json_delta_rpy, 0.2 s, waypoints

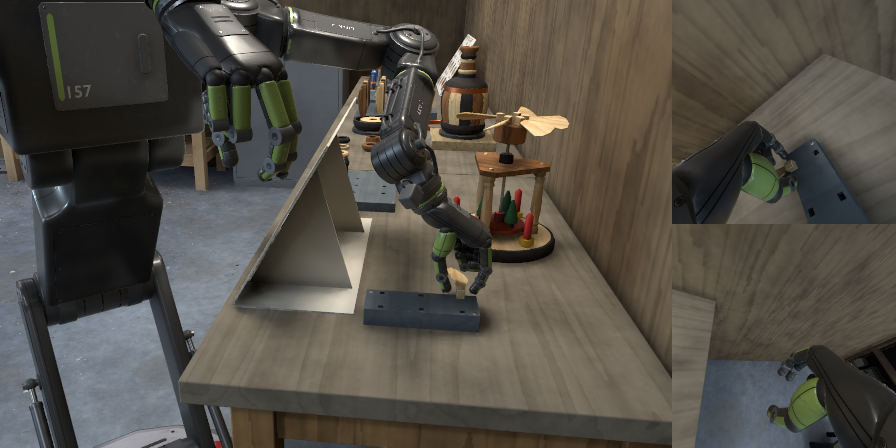R 523 5 320, 0 1 -100, 97 23 0, 45, tips 15 17 124, 24 77 126, 6 77 125, -10 40 66, -22 40 59. L 448 392 46, 0 1 -100, -66 -75 0, 14, tips 15 -26 125, 15 -67 125, 6 -43 74, -10 -41 66, -21 -39 60. Base. Camera 1004 -238 464, -76 54 -36, 57 82 1

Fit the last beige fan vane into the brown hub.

{"right": {"position": {"x": -0.3, "y": 0.2, "z": 0.1}, "thumb": {"thumb_x": 0.1, "thumb_y": 0.1, "thumb_z": 0.0}, "index": {"index_x": 0.0, "index_y": 0.2, "index_z": 0.0}, "middle": {"middle_x": 0.0, "middle_y": -0.7, "middle_z": 0.0}, "ring": {"ring_x": 0.0, "ring_y": 0.0, "ring_z": 0.1}, "little": {"little_x": 0.2, "little_y": 0.1, "little_z": -0.3}}, "left": {"position": {"x": -0.1, "y": 0.1, "z": 0.1}, "grip": 0.05, "thumb": {"thumb_x": 0.0, "thumb_y": -7.0, "thumb_z": 0.0}, "index": {"index_x": 0.0, "index_y": 5.0, "index_z": 0.0}, "middle": {"middle_x": -0.1, "middle_y": 0.1, "middle_z": 0.0}, "ring": {"ring_x": 0.0, "ring_y": 0.0, "ring_z": 0.1}, "little": {"little_x": 0.2, "little_y": 0.0, "little_z": 0.1}}, "base": {"forward": -0.1, "left": -0.2, "turn_left": 0.0}}
